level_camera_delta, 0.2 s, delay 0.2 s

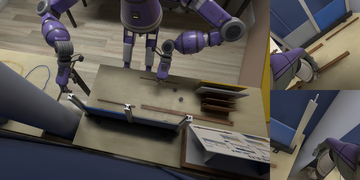R -381 745 372, 1 100 0, -40 0 -92, 42, tips 15 18 124, 23 75 126, 6 75 125, -10 40 66. L 118 846 457, -1 100 0, 20 0 98, 4, tips 15 -38 124, 23 -56 125, 6 -57 124, -10 -40 60. Base. Camera 1657, -4 91 42, 100 4 0

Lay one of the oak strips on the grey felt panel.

R500500500t500500500i500500500m500500500r500500500 L486439421499500499496t501490497i499507497m500506497r500499497 B500500500
